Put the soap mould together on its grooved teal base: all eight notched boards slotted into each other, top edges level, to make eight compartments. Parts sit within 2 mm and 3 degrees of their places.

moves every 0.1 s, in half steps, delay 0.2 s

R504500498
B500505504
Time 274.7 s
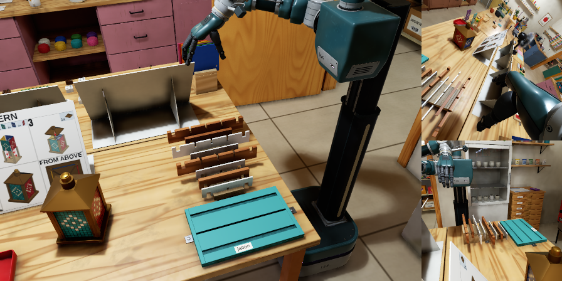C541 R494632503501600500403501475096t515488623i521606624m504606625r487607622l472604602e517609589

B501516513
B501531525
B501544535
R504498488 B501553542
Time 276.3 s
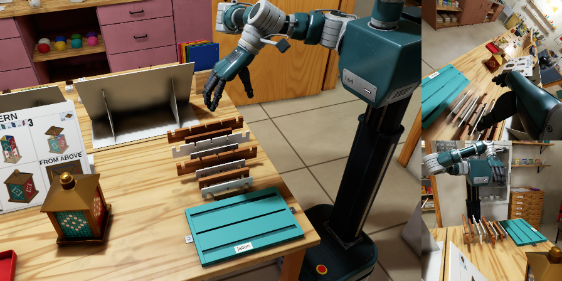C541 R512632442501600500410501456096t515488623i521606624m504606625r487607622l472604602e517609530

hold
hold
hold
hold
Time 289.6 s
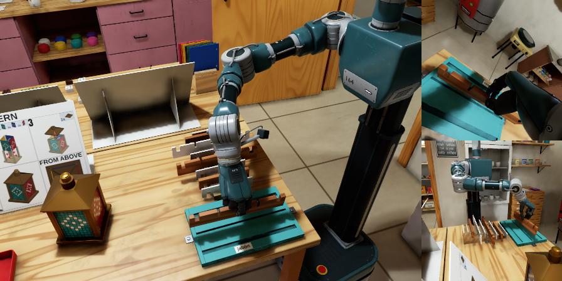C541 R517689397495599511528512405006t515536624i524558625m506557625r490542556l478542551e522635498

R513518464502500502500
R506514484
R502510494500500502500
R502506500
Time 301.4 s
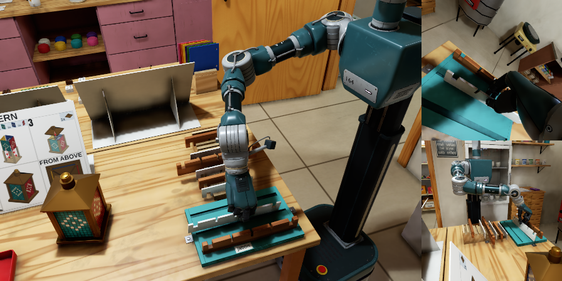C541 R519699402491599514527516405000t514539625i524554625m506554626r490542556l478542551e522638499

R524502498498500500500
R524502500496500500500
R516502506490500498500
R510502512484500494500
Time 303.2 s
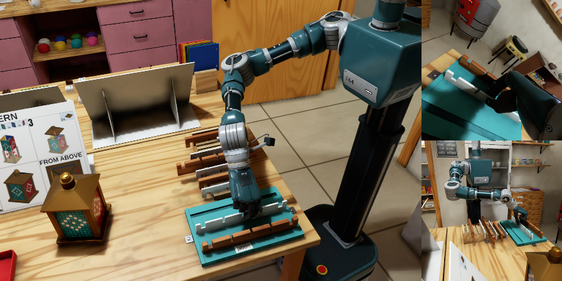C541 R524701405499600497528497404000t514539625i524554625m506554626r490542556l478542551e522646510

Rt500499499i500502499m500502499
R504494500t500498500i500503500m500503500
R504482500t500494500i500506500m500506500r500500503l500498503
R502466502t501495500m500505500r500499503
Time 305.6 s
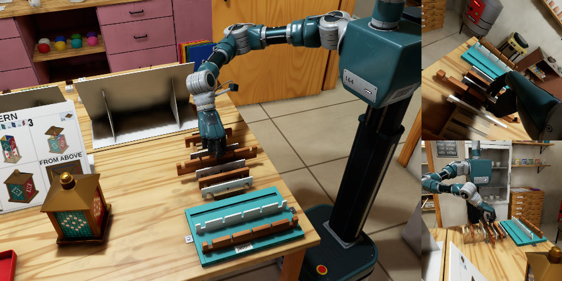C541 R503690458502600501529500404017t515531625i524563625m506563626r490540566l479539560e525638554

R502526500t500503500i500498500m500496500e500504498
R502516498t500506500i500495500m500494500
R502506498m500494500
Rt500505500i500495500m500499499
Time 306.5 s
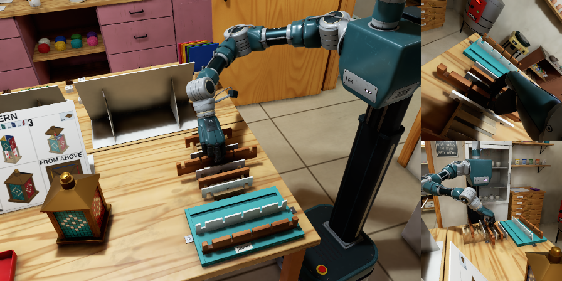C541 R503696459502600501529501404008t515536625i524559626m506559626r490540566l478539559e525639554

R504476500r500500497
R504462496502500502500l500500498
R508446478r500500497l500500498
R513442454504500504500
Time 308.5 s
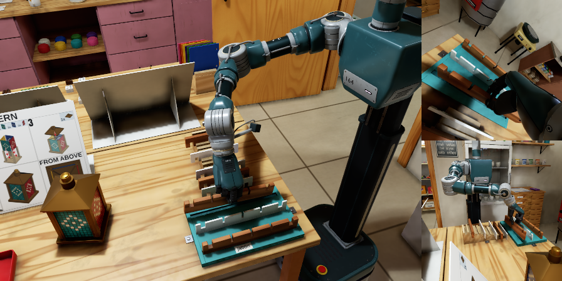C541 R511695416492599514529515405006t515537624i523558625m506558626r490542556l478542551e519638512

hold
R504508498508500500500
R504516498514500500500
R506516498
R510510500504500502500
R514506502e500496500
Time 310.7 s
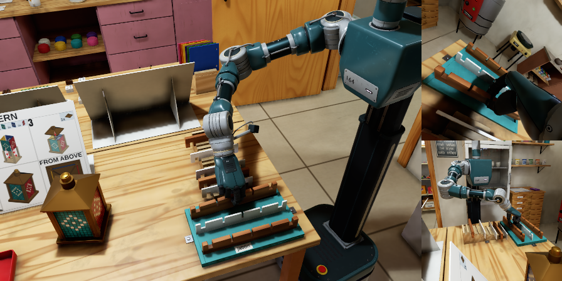C541 R515700418501600504529503404006t514537624i523557625m507558626r490543556l478542551e521644519

R502490500
R498482494508504504500t502518493
R494476488514506510500
R492482486516506512500
R490490488516506512500
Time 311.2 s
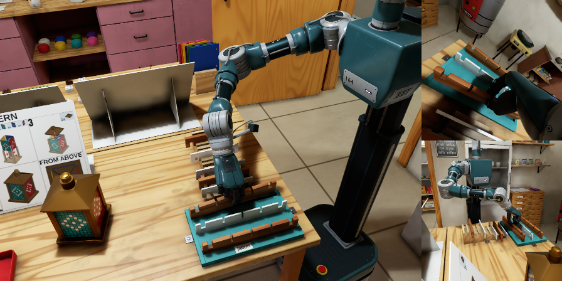C541 R514699418500600506528506404006t514537624i523558625m507559626r490543556l478542551e520642518

R492496494514504508500i499492497m498489494
R496496496508502506500
R500500498
hold
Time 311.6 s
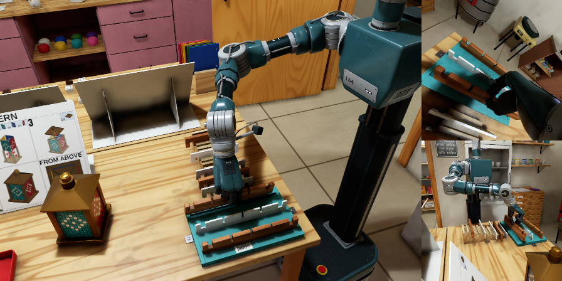C541 R511696416492598518523519405006t514537624i523558625m507558626r490543556l478542551e519637511

R504500498
R504500498
hold
hold
R506504500498500498500
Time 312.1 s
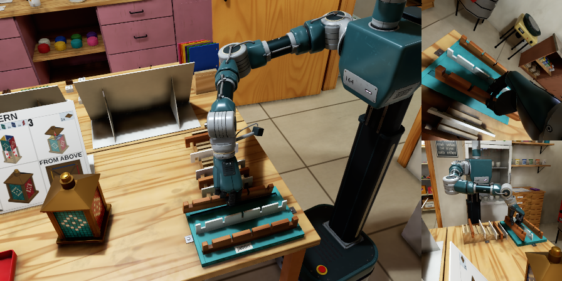C541 R511697416491598519523521405006t514537624i524557625m506558626r490543556l478542551e519637510

R508510502498498496500e500502502
R510510502498498498500
R510508500
R514506500
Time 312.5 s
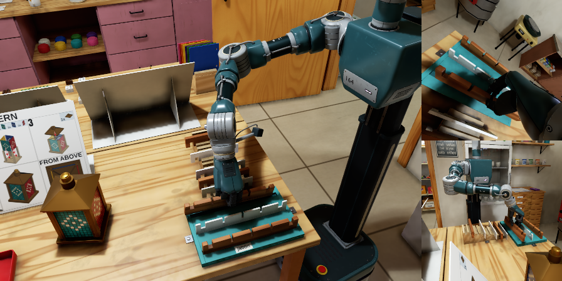C541 R512698417493598518524519405006t514537624i524557625m506558626r490543556l478542551e519637511

R516504500
R518502500498500500500
R518502500496500498500
R512502504490500496500
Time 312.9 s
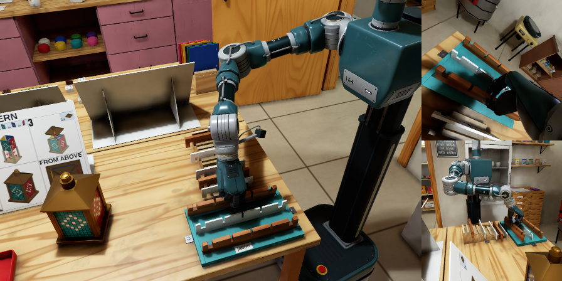C541 R514700417492598517524519405006t514537624i524557625m506558626r490543556l478542551e519638512

R506502510486500494500t503518493m500490495
R504504512484500494500
R500506510484500492500
R500508506488498492500
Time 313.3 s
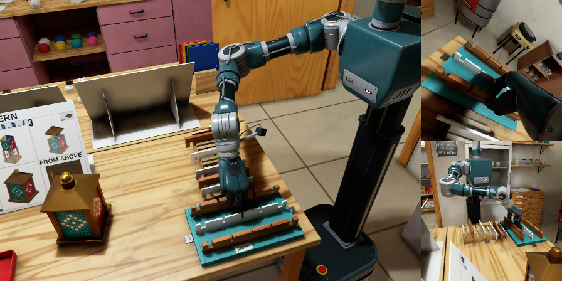C541 R516700418496599509524510404006t514537624i524557625m506558626r490543556l478542551e520640516

R500508504494500494500
R502506500498500496500
R502504500
R502502500
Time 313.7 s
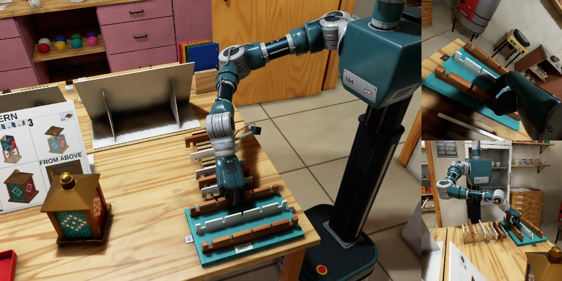C541 R515702419501600502525502403006t514537624i524557625m506558626r490543556l478542551e521644521

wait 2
Rt503513496i499494498m499492497
R502500498t501505499i500498499m500497499
Rt500499500i500501500m500501500
R502498500t500499500i500501500m500501500
Rt500499500i500502500m500502500
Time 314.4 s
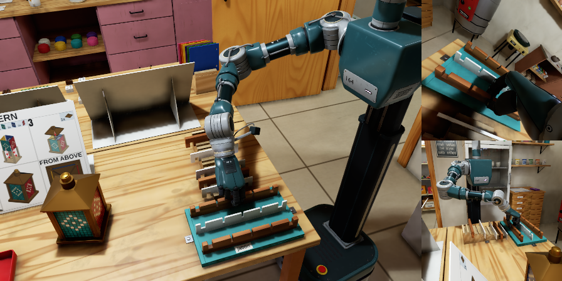C541 R515702419502600502525501403008t514535624i524558625m506558626r490543556l478542551e521645521

R502494500t500498500i500503500m500502500
R502482498t500495499i500505500m500505499r500499501l500499501
R502466502r500498504l500500503
R498446516t501497500l501498505
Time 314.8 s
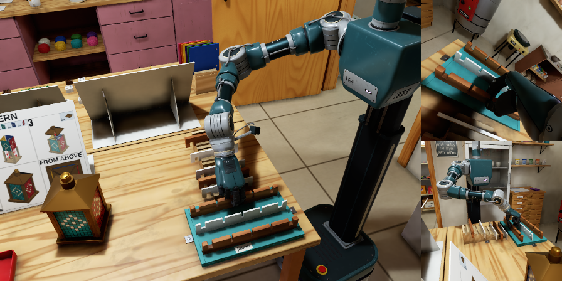C541 R515702419502600502525502403013t514533624i524561625m506561626r490543556l478542551e521644521

R489436536r500499507l500499503
R477450564l501498503e495472556
R464474587t500502500i500499500m500498500r500500505l501499504e503484576
R460488597500498500500t500504499m500499500r500500502e508490580
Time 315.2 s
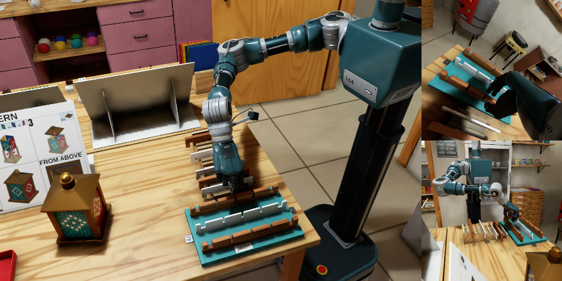C541 R513690424501600502525501403020t515529624i524564625m506565625r490540563l478540556e519640525

R460490599t500501500m500499500l500500502
R460488597500498500500t501504499i500498499m500499499
R460490599t501509498i499496499m500496499r500500497l500500498
R460492599502496500500t500501500i499500500m500499500r499500500l501500500
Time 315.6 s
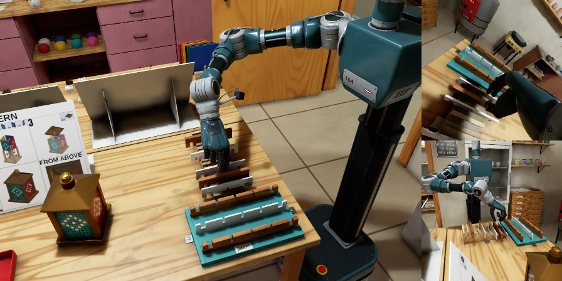C541 R504687446501600501526501403017t515532624i524563625m506564625r490540566l479539559e521637542

R460490597t500503499i500498500m500498500r500500499l500500499e521486558
R462490591500498500500t499494502i501502501m500502501r500500502l500500501e521482554
R468492581500498500500
R477498562
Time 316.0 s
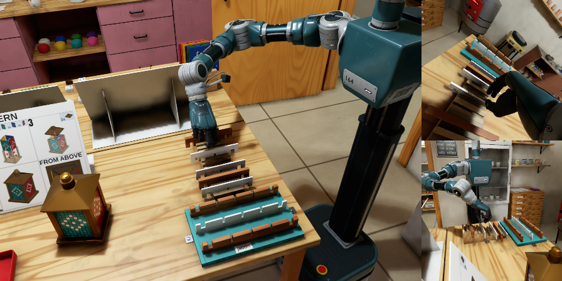C541 R495685467501600501528501404010t516536623i523561625m506561624r490540565l479539559e526635557

R485504540t500498500
R492506520500498500500
R498506508
hold
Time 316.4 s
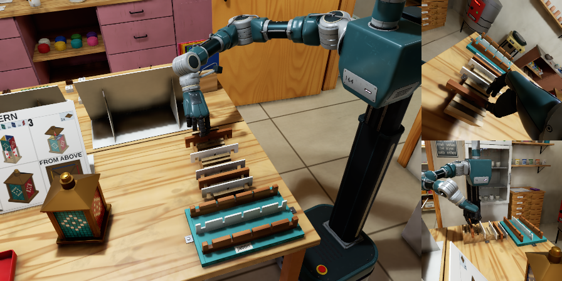C541 R490685479501600501529500404017t515531624i524563625m506563625r490540566l479539559e530633565

hold
hold
R502510502
R500522502502500500500
R500528502
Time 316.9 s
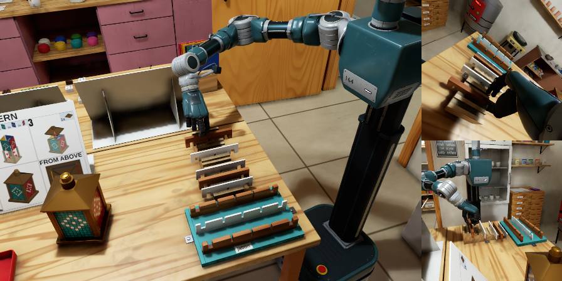C541 R490686480501600501529500404017t515531624i524563625m506563625r490540566l479539559e530634565

R502526500t500503500i500497500m500498500
R504516500t500505500i500495500m500495500
R504506498i500495500
Rt500504500m500495500
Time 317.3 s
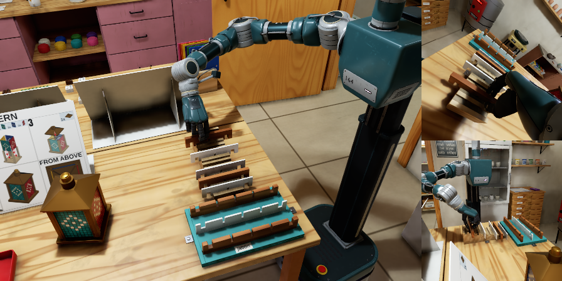C541 R489691480502600501529501404016t515531624i524562625m506563625r490540566l479539559e530635565

R502500500t501503499i499498499m500499499
Rt501510497i499495498m500497498r500500498l500500499
Rt502516494i498492497m499493497r500500497l501500497
R502496500t502517494i498491497m499492497r500500497
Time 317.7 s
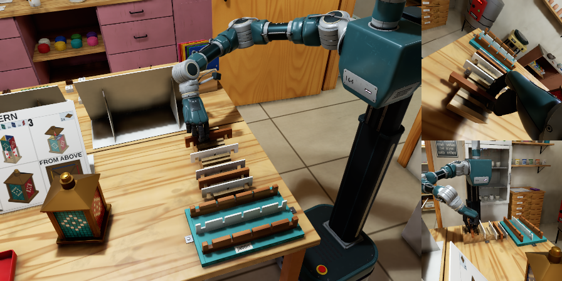C541 R489692480502600501529501404009t515534625i524559626m506559626r490540566l479539559e530636564

R504490500t502517494i498490497r500500497l501501497
R504476500m500491496r500500497
R502464496r500500497l500500498
R502450478m500492496r500500497l500500498
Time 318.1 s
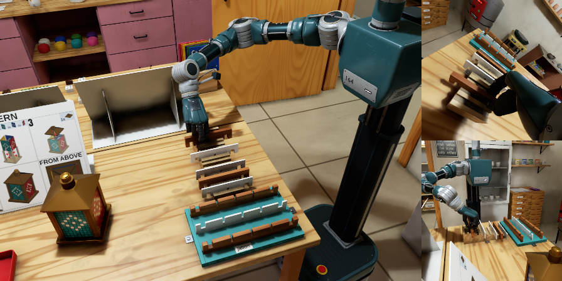C541 R489692480502600501529501404007t515536624i523558626m506559625r490540563l479539556e530636565

R505446452500502500500
R505464422500518500500r500501497l500501498e477490460
R504490398500536502500e477496454
R504502390498550502500e479502452
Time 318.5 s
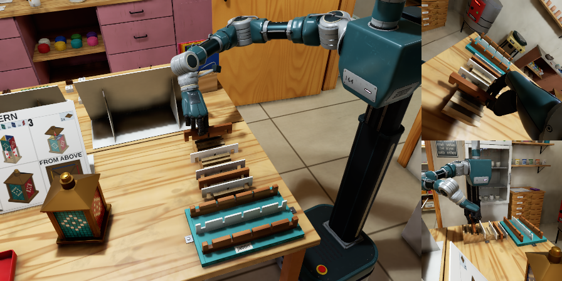C541 R489682476501600501529501404007t515536624i524558626m507558625r490540559l479540554e528633562

R506504388498558502500t501517494r499501499l500501499e479498448
R506504388498562502500
R506504388496564504500
R506504388496564504500r500501499
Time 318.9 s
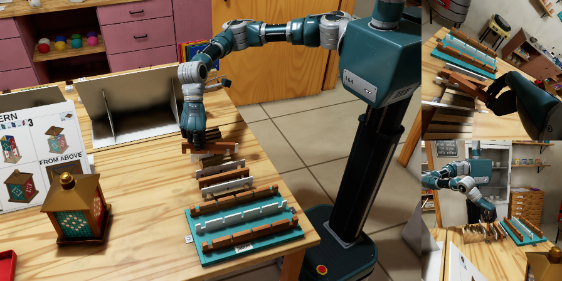C541 R489682453501600501495501400007t515536624i524558626m507558625r490541557l479541552e523632551

R506504388498564502500
R504506386498564502500
R504506388498564504500
R504508396498564504500e510508370
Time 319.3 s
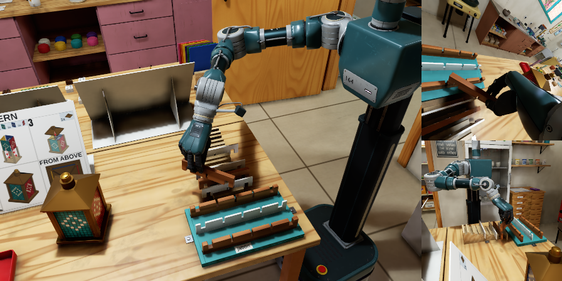C541 R490683430500600500450500413007t515536624i524558626m507558625r490542556l478541551e518633532

R506508408500564504500e520502370
R505510430500558504500e526504390
R503510454500550504500e526504416
R500510478500534502500
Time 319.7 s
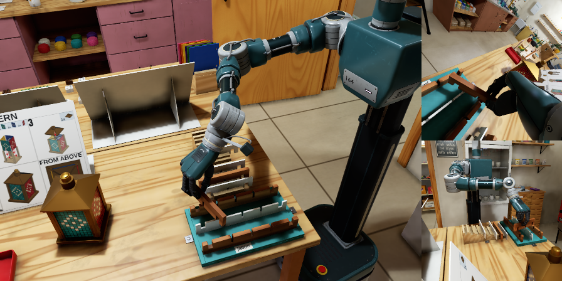C541 R490685407498600500416498446007t515536624i524558626m507558625r490542556l478541551e520634505

R502508490500520502500
R502508498
R504508500
R502506500
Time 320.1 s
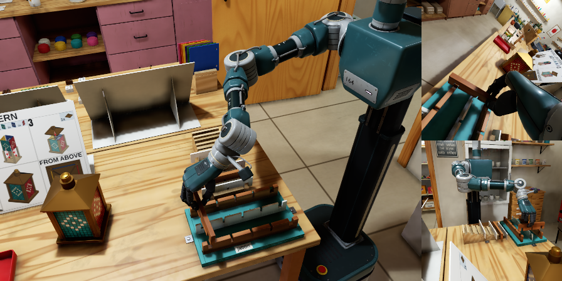C541 R489687401496600501405496470007t515536624i524558626m507558625r490542556l478541551e524635492

R502504500
R504502500
hold
hold
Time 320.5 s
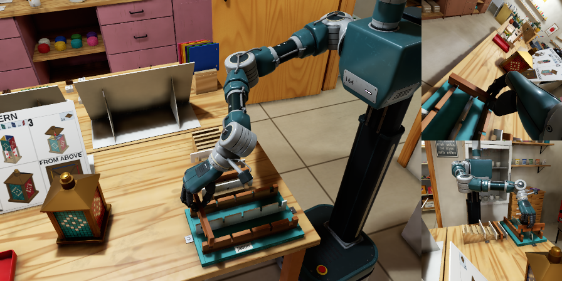C541 R489688401496600501404496471007t515536624i524558626m507558625r490542556l478541551e524636492

hold
R504510500496504494500
R504518502494506490500
R502520502496504492500
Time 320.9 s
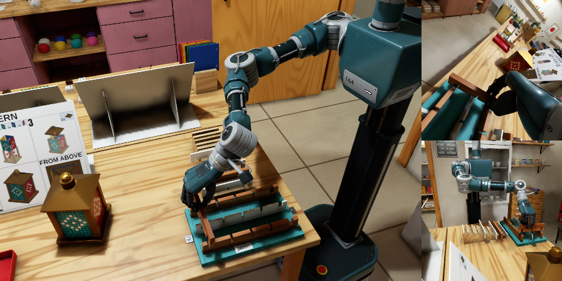C541 R490689401496600501404496471007t515536624i524558626m507558625r490542556l478541551e524636492

R502516500
R504516498
R504518498
R504518500
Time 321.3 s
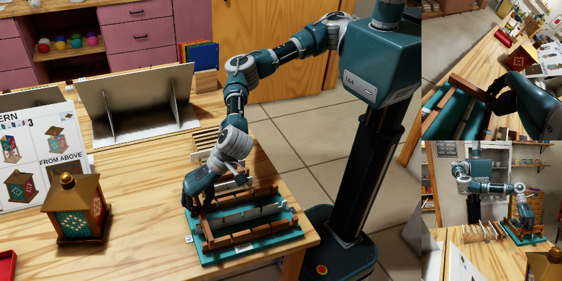C541 R490693401501600498404500473007t515536624i524558626m507558625r490542556l478541551e524638492

R502514500
R502510500
R502508500
R502508500498500500500
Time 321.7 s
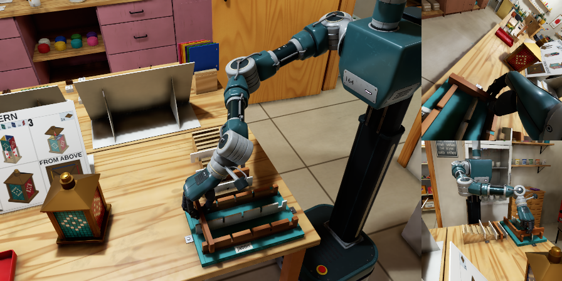C541 R490697401501600498404500473007t515536624i524558626m507558625r490542556l478541551e525640492

R504508500
R504504500498500500500
R502500500
hold
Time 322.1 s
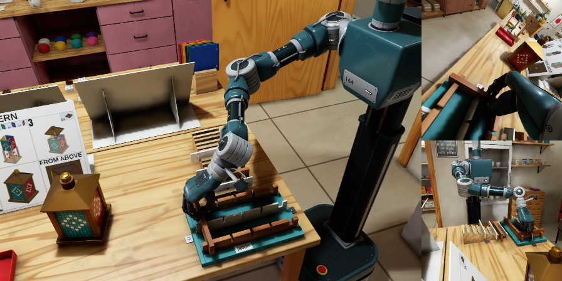C541 R490699401501600497404500473007t515536624i524558626m507558625r490542556l478541551e525642492

hold
R502504500498500498500
R502508500496500498500
R502512500
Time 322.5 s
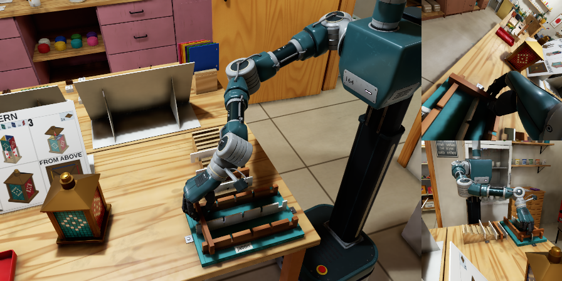C541 R490699401501600497404500473007t515536624i524558626m507558625r490542556l478541551e525642493

R504512498
R504512498
R504508498t502513496i499493498m499494498
Rt501504499i500498499m500498499
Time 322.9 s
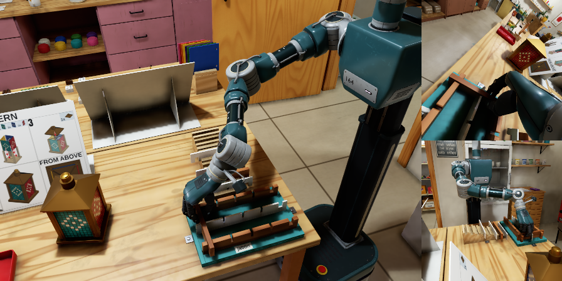C541 R490701401502600495404501473007t514536624i524558626m507558625r490542556l478541551e526643493

Rt500499500i500501500m500501500
R504500500t500499500i500501500m500501500
Rt500498500i500502500m500502500
R502498500t500498500i500502500m500502500
R502494500t500496500i500505500m500504500r500499501l500499501
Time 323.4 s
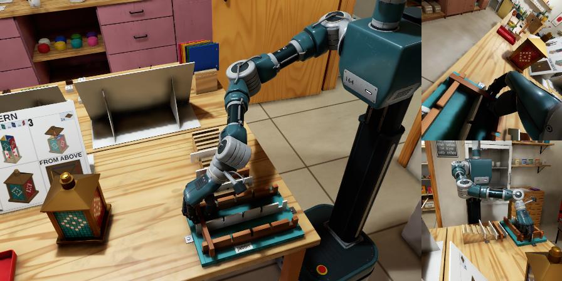C541 R490702401502600495404501473010t514534624i524559626m506560625r490542556l478541551e526644493

R502482500r500497503l500499504
R504470502r500499506l500499503e494480502
R504456516t501499500r500499505l501499506
R505450532500498502500l501499504
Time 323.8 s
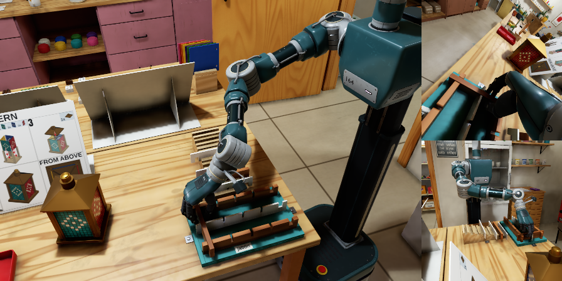C541 R490701401502600495404501473018t514531624i524564626m506564625r490541558l478541553e525643493

R505466554500484500500r500500502l501499504
R507482568502468500500t500503500i500496499m500497500r500500504
R507490574502456502500i500497499m500499499r500500503
R507492574500448502500t501508498i499495499m500496499r500501500l500500499e486490606
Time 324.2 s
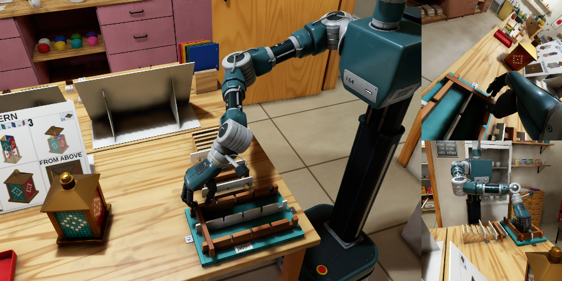C541 R491692407502600495405500469020t515530624i524565626m506564625r490540563l479539558e522639502

R507492572500444502500t500501500i499500500m500500501r500500501l500501500e492484604
R507492572502444502500t500505498i499498499m500497499r500500499l500500499
R507492572502444500500t499498501i500500501m500499501r500500501l500500501
R507494572502444500500t500502499i500499500m500498499l501500500
